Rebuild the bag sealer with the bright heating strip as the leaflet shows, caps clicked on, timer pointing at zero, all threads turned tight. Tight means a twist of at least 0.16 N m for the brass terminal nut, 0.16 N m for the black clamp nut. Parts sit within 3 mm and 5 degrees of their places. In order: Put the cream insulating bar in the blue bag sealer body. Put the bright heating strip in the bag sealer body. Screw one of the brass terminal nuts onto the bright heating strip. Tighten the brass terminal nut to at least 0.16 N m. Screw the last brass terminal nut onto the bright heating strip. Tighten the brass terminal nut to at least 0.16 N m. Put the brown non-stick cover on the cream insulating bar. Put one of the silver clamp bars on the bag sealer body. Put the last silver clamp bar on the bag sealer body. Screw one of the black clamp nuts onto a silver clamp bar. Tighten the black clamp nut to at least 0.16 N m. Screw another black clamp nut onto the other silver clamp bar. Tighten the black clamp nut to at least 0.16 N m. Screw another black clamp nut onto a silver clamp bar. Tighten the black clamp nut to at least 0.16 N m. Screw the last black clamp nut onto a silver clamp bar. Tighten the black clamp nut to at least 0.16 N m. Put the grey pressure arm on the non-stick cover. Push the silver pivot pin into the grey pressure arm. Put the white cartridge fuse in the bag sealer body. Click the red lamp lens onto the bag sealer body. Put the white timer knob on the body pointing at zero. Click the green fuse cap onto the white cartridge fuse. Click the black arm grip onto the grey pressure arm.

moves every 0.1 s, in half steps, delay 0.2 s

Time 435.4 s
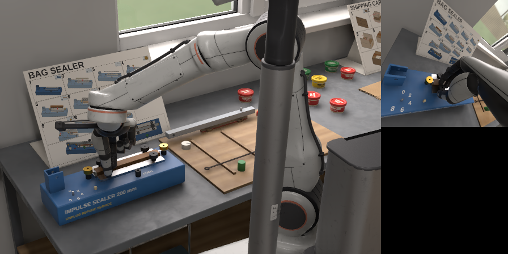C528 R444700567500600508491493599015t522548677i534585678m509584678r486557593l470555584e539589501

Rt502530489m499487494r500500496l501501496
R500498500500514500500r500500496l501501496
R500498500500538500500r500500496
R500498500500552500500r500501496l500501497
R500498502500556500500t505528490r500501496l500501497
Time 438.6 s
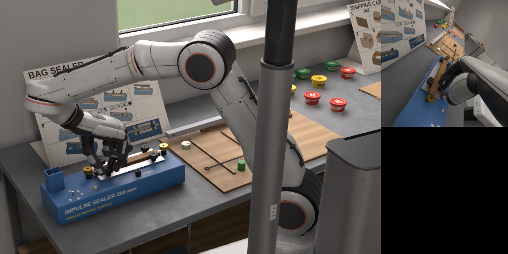C528 R443700567506600504583493555017t516548676i535585678m510587678r486561579l469560572e507603512

Rt504494500i499506500m500503500r500496504l500500504
Rt503496500r500497509l500498505
Rt503499500i499501500r500499506l501497508
Rt501501500r500500504
Rt501501500r500500503l501499503
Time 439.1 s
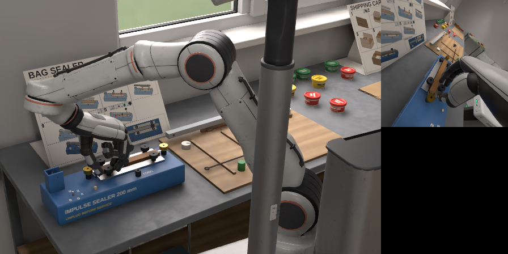C528 R443700567506600504583493555028t520542676i534591678m509591678r486557587l469557578e507603512

Rr500500503l501500503
Rr500500503
Rr500500503
R502494500r500500503l500499501
R506476504
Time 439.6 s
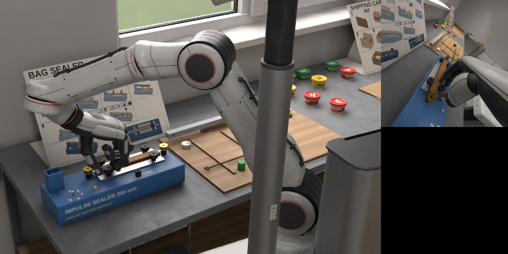C528 R443700567506600504583493555027t521543676i534590678m509591678r486557592l470556584e507603512

R513458511500496500500t500497500i499503500m500502500
R530460535500484500500t500495500i499505500m500504500
R547476558500472500500
R558488571498468502500
R560492573498466502500
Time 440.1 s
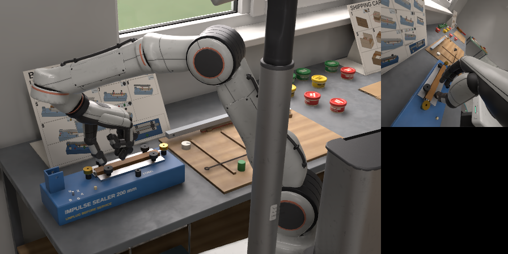C528 R449693574506600504577493564034t521539676i533594678m509594678r486557593l469555584e515598511

R560496573500464502500
R557498569502466502500
R559496569502468502500
R562496573502468502500
R562496575502468502500
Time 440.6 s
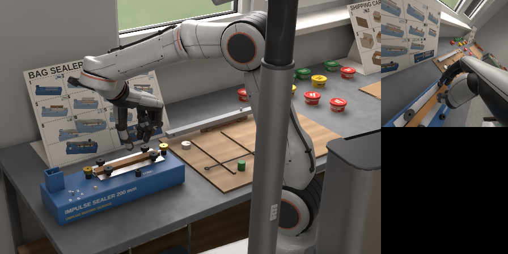C528 R466692596503600503550496587036t521538676i533595678m509595678r486557593l469555584e531592510

R560498573502468502500
R557500569502470502500
R560504571502470500500
R557506569502472500500
R553508563502474502500
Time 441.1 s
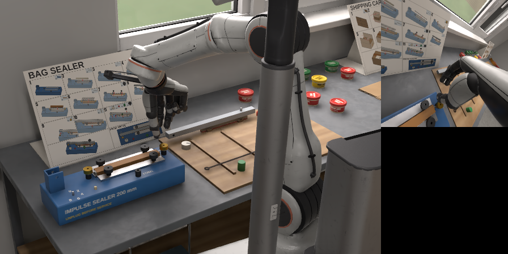C528 R481693615502600502522497598036t521538676i533595678m509595678r486557593l469555584e542590509

R553508565502472502500
R555510569502468502500
R555512569502468502500
R553510565502470502500
R551508564502472502500
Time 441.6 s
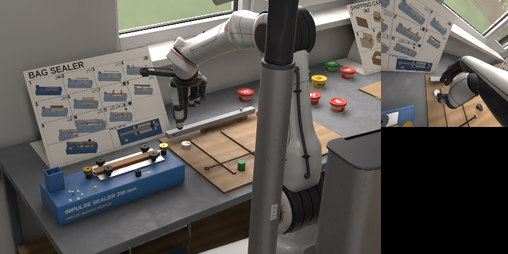C528 R495696633500600501493499600036t521538676i533595678m509595678r486557593l469555584e545590514

R549508560502476500500
R547508558502478500500
R545508554502478502500
R545508554502476502500
R545510556500476500500
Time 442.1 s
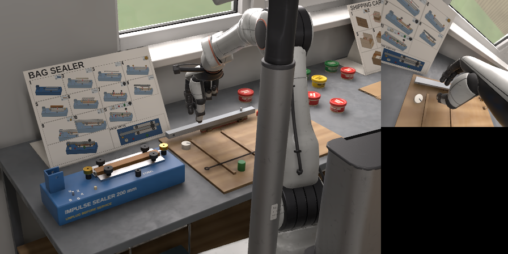C528 R506699647500600501472499596036t521538676i533595678m509595678r486557593l469555584e546593525

R547512558500476500500
R551514562500472502500
R551516562500470502500
R536524544500480502500
R519526523
